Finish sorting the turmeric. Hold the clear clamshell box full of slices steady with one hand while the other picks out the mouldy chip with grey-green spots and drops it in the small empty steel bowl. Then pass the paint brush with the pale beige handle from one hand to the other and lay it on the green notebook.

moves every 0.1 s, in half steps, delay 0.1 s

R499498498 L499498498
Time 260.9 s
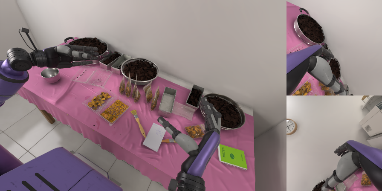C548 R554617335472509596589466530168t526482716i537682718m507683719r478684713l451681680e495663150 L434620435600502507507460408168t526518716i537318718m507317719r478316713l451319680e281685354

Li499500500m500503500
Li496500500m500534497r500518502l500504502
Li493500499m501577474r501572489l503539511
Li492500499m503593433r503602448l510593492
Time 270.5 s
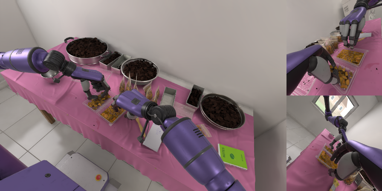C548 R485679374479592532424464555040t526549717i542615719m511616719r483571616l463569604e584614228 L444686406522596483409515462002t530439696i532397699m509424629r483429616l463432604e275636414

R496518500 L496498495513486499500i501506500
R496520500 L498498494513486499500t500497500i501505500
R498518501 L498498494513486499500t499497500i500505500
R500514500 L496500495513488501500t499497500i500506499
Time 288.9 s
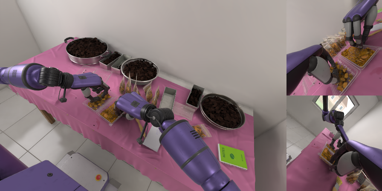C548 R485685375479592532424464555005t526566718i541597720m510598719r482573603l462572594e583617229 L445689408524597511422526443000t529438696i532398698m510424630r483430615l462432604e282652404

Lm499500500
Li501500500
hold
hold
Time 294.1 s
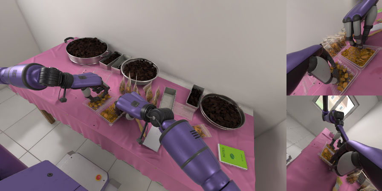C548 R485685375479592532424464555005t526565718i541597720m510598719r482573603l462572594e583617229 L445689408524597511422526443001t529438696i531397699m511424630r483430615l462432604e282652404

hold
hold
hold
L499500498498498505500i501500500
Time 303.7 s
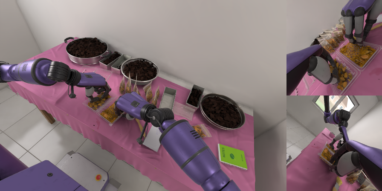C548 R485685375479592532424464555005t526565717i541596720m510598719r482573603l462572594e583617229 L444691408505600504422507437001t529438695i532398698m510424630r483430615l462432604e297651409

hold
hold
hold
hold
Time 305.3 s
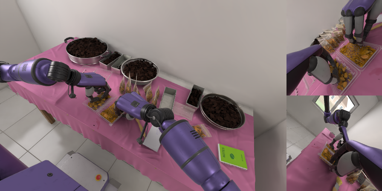C548 R485685375479592532424464555005t526565717i541596720m510598719r482573603l462572594e583617229 L444691408505600504422507437001t529438695i532398698m510424630r483430615l462432604e297651409

hold
hold
hold
hold
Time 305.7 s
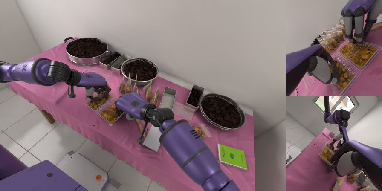C548 R485685375479592532424464555005t526565717i541596720m510598719r482573603l462572594e583617229 L444691408505600504422507437001t529438695i532398698m510424630r483430615l462432604e297651409

hold
hold
hold
hold
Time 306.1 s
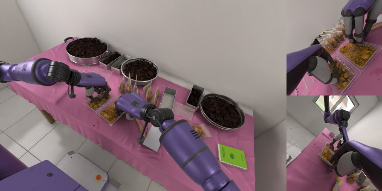C548 R485685375479592532424464555005t526565717i541596720m510598719r482573603l462572594e583617229 L444691408505600504422507437001t529438695i532398698m510424630r483430615l462432604e297651409

hold
hold
hold
hold
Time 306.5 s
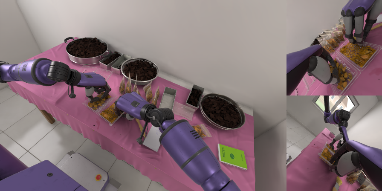C548 R485685375479592532424464555005t526565717i541596720m510598719r482573603l462572594e583617229 L444691408505600504422507437001t529438695i532398698m510424630r483430615l462432604e297651409

hold
hold
hold
hold
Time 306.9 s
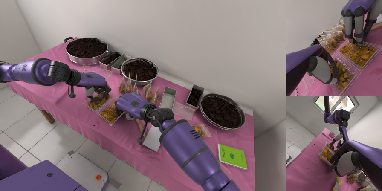C548 R485685375479592532424464555005t526565717i541596720m510598719r482573603l462572594e583617229 L444691408505600504422507437001t529438695i532398698m510424630r483430615l462432604e297651409

hold
hold
hold
hold
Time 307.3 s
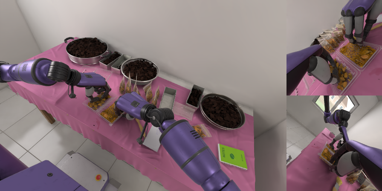C548 R485685375479592532424464555005t526565717i541596720m510598719r482573603l462572594e583617229 L444691408505600504422507437001t529438695i532398698m510424630r483430615l462432604e297651409

hold
hold
hold
hold
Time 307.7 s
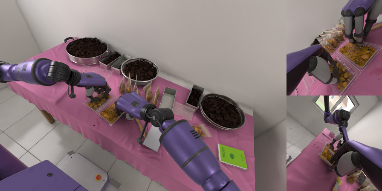C548 R485685375479592532424464555005t526565717i541596720m510598719r482573603l462572594e583617229 L444691408505600504422507437001t529438695i532398698m510424630r483430615l462432604e297651409

hold
hold
hold
hold
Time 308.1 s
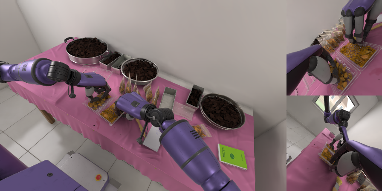C548 R485685375479592532424464555005t526565717i541596720m510598719r482573603l462572594e583617229 L444691408505600504422507437001t529438695i532398698m510424630r483430615l462432604e297651409

hold
hold
hold
hold
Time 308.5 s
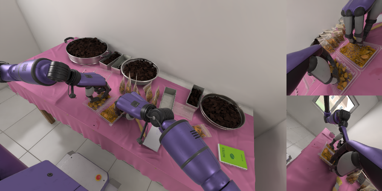C548 R485685375479592532424464555005t526565717i541596720m510598719r482573603l462572594e583617229 L444691408505600504422507437001t529438695i532398698m510424630r483430615l462432604e297651409

hold
hold
hold
hold
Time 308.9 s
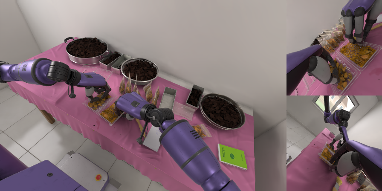C548 R485685375479592532424464555005t526565717i541596720m510598719r482573603l462572594e583617229 L444691408505600504422507437001t529438695i532398698m510424630r483430615l462432604e297651409

hold
hold
hold
hold
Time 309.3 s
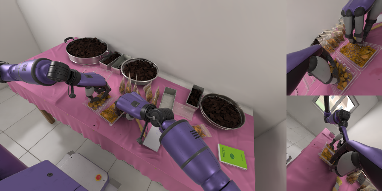C548 R485685375479592532424464555005t526565717i541596720m510598719r482573603l462572594e583617229 L444691408505600504422507437001t529438695i532398698m510424630r483430615l462432604e297651409

hold
hold
hold
hold
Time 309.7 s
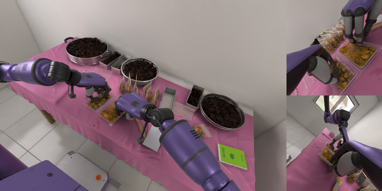C548 R485685375479592532424464555005t526565717i541596720m510598719r482573603l462572594e583617229 L444691408505600504422507437001t529438695i532398698m510424630r483430615l462432604e297651409

hold
hold
hold
hold
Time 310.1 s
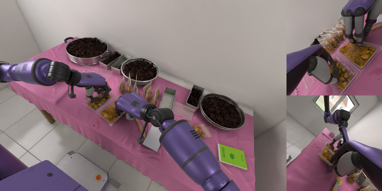C548 R485685375479592532424464555005t526565717i541596720m510598719r482573603l462572594e583617229 L444691408505600504422507437001t529438695i532398698m510424630r483430615l462432604e297651409

hold
hold
hold
hold
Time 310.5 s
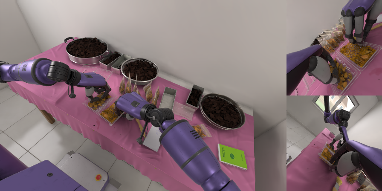C548 R485685375479592532424464555005t526565717i541596720m510598719r482573603l462572594e583617229 L444691408505600504422507437001t529438695i532398698m510424630r483430615l462432604e297651409

hold
hold
hold
hold
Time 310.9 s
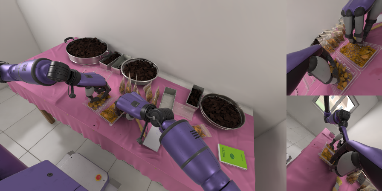C548 R485685375479592532424464555005t526565717i541596720m510598719r482573603l462572594e583617229 L444691408505600504422507437001t529438695i532398698m510424630r483430615l462432604e297651409

L500498500501502504500t500499501i500502500
L502496499503502507500t500499500i500502499m500500499
L504496499504502509500t500497499i500503498m500500495r500499496l501499496
L504496500503504514500i500503499m500501494r500500495
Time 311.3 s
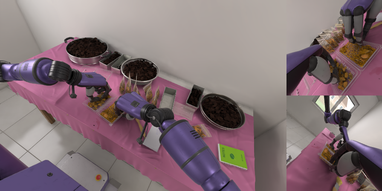C548 R485685375479592532424464555005t526565717i541596720m510597719r482573603l462572594e583617229 L444691408502600505422505438000t529437696i532399698m510424629r483430615l463432604e299650410

L505498502504504516500m500500494r500500495l501499496e546478521
L506498500502504516500t500501501i500499501m499499504r500501504l500501503
L506496498501504515500t500499500i500501500m500499502r500500501l500500501
L502498499500502511500t500501500i500500501m500499505r500500504l500501504
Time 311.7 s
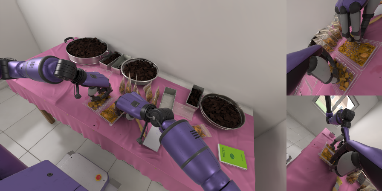C548 R485685375479592532424464555005t526565717i541596720m510597719r482573603l462572594e583617229 L444691409491599507420497440000t529436695i533400698m509424626r483430613l463432602e308646413

L501500497498500507500t500500501i501500500m499500503
L499500498498500505500t500500501m499500503
hold
hold
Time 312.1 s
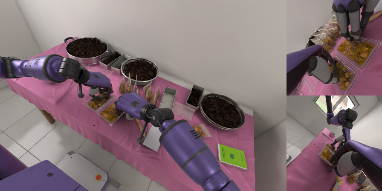C548 R485685375479592532424464555005t526565717i541596720m510597719r482573603l462572594e583617229 L444691409485599506420492441000t529436696i534400698m509424630r483430615l462432604e313645414

hold
Lm501500500
hold
hold
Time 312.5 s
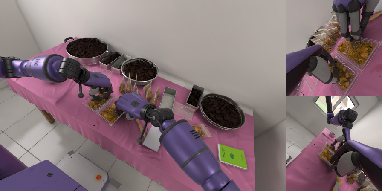C548 R485685375479592532424464555005t526565717i541596720m510597719r482573603l462572594e583617229 L444691409485599506420492441000t529435696i534400698m509424630r483430615l462432604e313645414

Li499500501
hold
Li499500500m501500500
Li499500500
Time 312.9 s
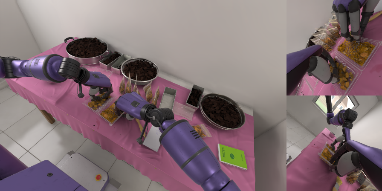C548 R485685375479592532424464555005t526565717i541596720m510597719r482573603l462572594e583617229 L444691409486599506420492441000t529435696i533400699m510424630r483430615l462432604e313645414

hold
Li499500500
hold
Li499500500
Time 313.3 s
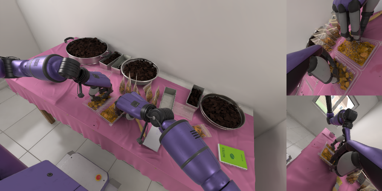C548 R485685375479592532424464555005t526565717i541596720m510597719r482573603l462572594e583617229 L444691409486599506420492441000t529436696i532400698m511424630r483430615l462432604e313645414

L502500499
L502500499502500499500
L499500498503500497500
L497502497503500497500
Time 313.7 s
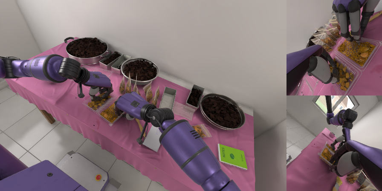C548 R485685375479592532424464555005t526565717i541596720m510597719r482573603l462572594e583617229 L445691409486599507420493441000t529435696i531400698m511424629r483430615l462432604e313645414

L497502497503500497500
L499504498503500497500m499500501
hold
hold
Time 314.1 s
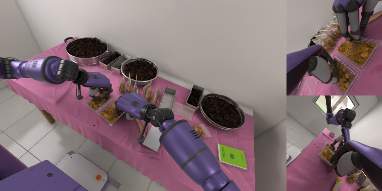C548 R485685375479592532424464555005t526565717i541596720m510597719r482573603l462572594e583617229 L445691409489599509420496441000t529435695i531400698m511424630r483430615l462432604e311646414

hold
Li501500500m499499500
Lt500501500
hold
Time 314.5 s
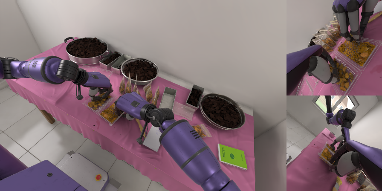C548 R485685375479592532424464555005t526565717i541596720m510597719r482573603l462572594e583617229 L445691409489599509420496441000t529435695i532400698m510424630r483430615l462432604e311646414

Lm499500500
hold
Lm499500500
Lt500501501m499500500
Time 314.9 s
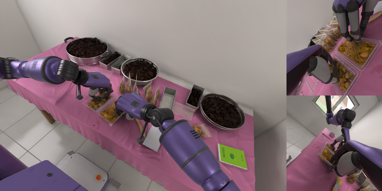C548 R485685375479592532424464555005t526565717i541596720m510597719r482573603l462572594e583617229 L445691409489599509420496441000t529435695i533401698m509424630r483430615l462432604e311646414

Lm498500500
hold
Li500499501m498500500
Rt500504499
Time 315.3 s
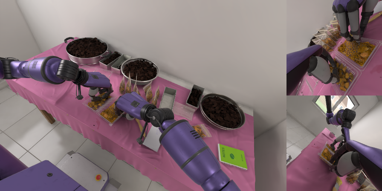C548 R485685375479592532424464555005t526565717i541596720m510597719r482573603l462572594e583617229 L445691409489599509420496441000t529435695i533401698m508424630r483430615l462432604e311646414

Lm498500500
hold
Lm498500500
Lm498500500
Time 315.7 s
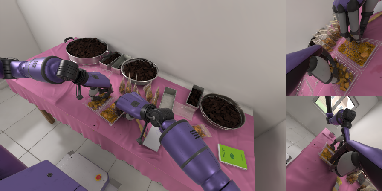C548 R485685375479592532424464555006t526565717i541596720m510597719r482573603l462572594e583617229 L445691409489599509420496441000t529436695i534400698m506424630r483430615l462432604e311646414

Lt500501501i500499500m497500500
hold
Lm497500501
Li503499500
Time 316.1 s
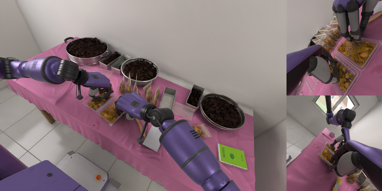C548 R485685375479592532424464555006t526565717i541596720m510597719r482573603l462572594e583617229 L445691409489599509420496441000t529436696i535401698m505424629r483430615l462432604e311646414

Li504499500
hold
Li502500500
hold
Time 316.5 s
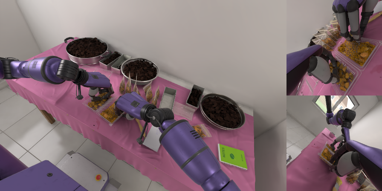C548 R485685375479592532424464555006t526565717i541596720m510597719r482573603l462572594e583617229 L445691409489599509420496441000t529436696i539400698m503424630r483430616l462432604e311646414

Li499500500
Li497500500r499500500
Li497500500
hold
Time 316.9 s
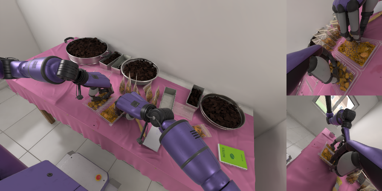C548 R485685375479592532424464555006t526565717i541596720m510597719r482573603l462572594e583617229 L445691409489599509420496441000t529436696i537400698m503424630r482430616l462432604e311646414

hold
Li499501500
Li498501500
Lt500500501
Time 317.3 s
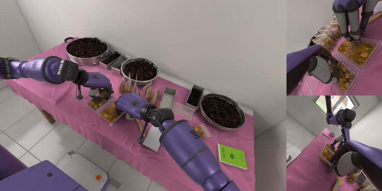C548 R485685375479592532424464555006t526565717i541596720m510597719r482573603l462572594e583617229 L445691409489599509420496441000t529436696i537399698m503424630r482430616l462432604e311646414

Li498501500m499499500
Li498502500
L497502499
Li498502499m499499501
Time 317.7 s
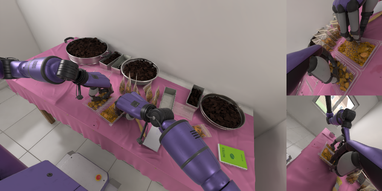C548 R485685375479592532424464555006t526565717i541596720m510597719r482573603l462572594e583617229 L445691409489599509420496441000t529435696i536400699m503425629r482430616l462432604e311646414

hold
Li498502499r501500500
Li502501500
Lt500501501i504500500
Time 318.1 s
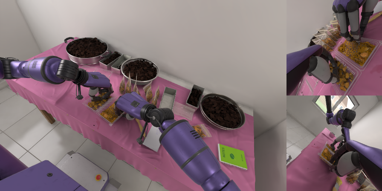C548 R485685375479592532424464555006t526565717i541596720m510597719r482573603l462572594e583617229 L445691409489599509420496441000t529435696i536400699m503425629r482430615l462432604e311646414

hold
hold
Li499500500r499500500
Li498500500
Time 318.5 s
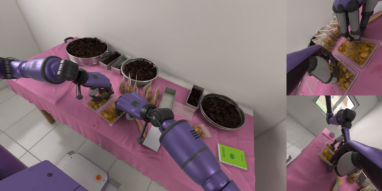C548 R485685375479592532424464555006t526565717i541596720m510597719r482573603l462572594e583617229 L445691409489599509420496441000t529435696i539400699m502424630r483429616l462432604e311646414

Li497500500
Lm501500500
Lt500502500
Lm500500501
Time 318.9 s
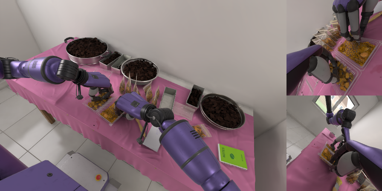C548 R485685375479592532424464555006t526565717i541596720m510597719r482573603l462572594e583617229 L445691409489599509420496441000t529435696i537399699m503424629r482430616l462432604e311646414

Li499501499
Li498501499
Lm499499500
Lt500500501i500501500
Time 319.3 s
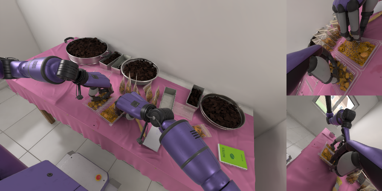C548 R485685375479592532424464555006t526565717i541596720m510597719r482573603l462572594e583617229 L445691409489599509420496441000t529436695i536399698m503425630r482430616l462432604e311646414

Li501501500
Li501501500
hold
hold
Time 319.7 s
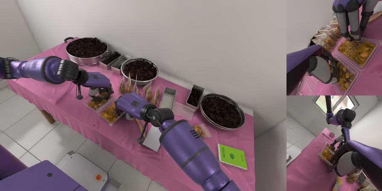C548 R485685375479592532424464555006t526565717i541596720m510597719r482573603l462572594e583617229 L445691409489599509420496441000t529436696i537400699m502424629r482430616l462432604e311646414

hold
hold
hold
Li501500500
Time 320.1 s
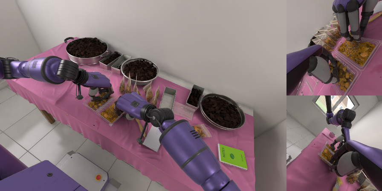C548 R485685375479592532424464555006t526565717i541596720m510597719r482573603l462572594e583617229 L445691409489599509420496441000t529436696i538400699m502424629r482430616l462432604e311646414

hold
hold
Li499500500
hold
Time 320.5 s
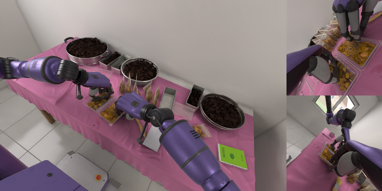C548 R485685375479592532424464555006t526565717i541596720m510597719r482573603l462572594e583617229 L445691409489599509420496441000t529436696i539400699m502424629r482430616l462432604e311646414

hold
hold
hold
hold
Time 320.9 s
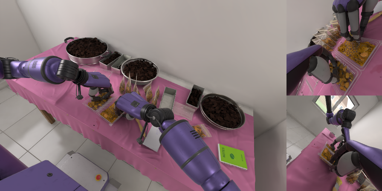C548 R485685375479592532424464555006t526565717i541596720m510597719r482573603l462572594e583617229 L445691409489599509420496441000t529436696i538400699m502424629r482430616l462432604e311646414

hold
hold
hold
hold
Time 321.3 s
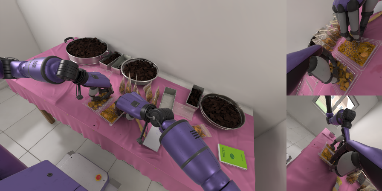C548 R485685375479592532424464555006t526565717i541596720m510597719r482573603l462572594e583617229 L445691409489599509420496441000t529436696i538400699m502424629r482430616l462432604e311646414

hold
hold
hold
hold
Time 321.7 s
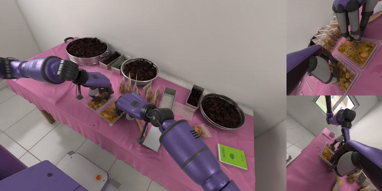C548 R485685375479592532424464555006t526565717i541596720m510597719r482573603l462572594e583617229 L445691409489599509420496441000t529436696i538400699m502424629r482430616l462432604e311646414

Lt501500500m500500501
hold
hold
Lr499500500
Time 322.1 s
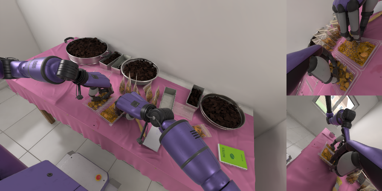C548 R485685375479592532424464555006t526565717i541596720m510597719r482573603l462572594e583617229 L445691409489599509420496441000t530435696i538399699m502424630r482430616l462432604e311646414

Li499501499
Lt500501500i498501499
Li499501499
Li501501500
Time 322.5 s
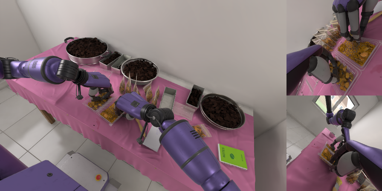C548 R485685375479592532424464555006t526565717i541596720m510597719r482573603l462572594e583617229 L445691409489599509420496441000t530435695i537400698m503424630r481430616l462432604e311646414

hold
Li501500500
hold
Lt500500501i499500500
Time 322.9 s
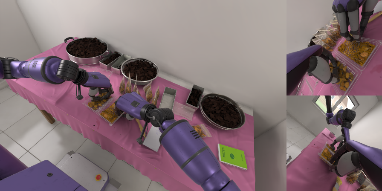C548 R485685375479592532424464555006t526565717i541596720m510597719r482573603l462572594e583617229 L445691409489599509420496441000t530436695i538400698m502424630r481430616l462432604e311646414

hold
hold
Li500501500
hold
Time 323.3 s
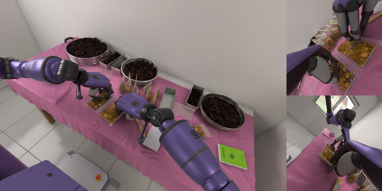C548 R485685375479592532424464555006t526565717i541596720m510597719r482573603l462572594e583617229 L445691409489599509420496441000t530435695i538399698m502424630r481430616l462432604e311646414

Lt499501501r501500500
hold
hold
hold
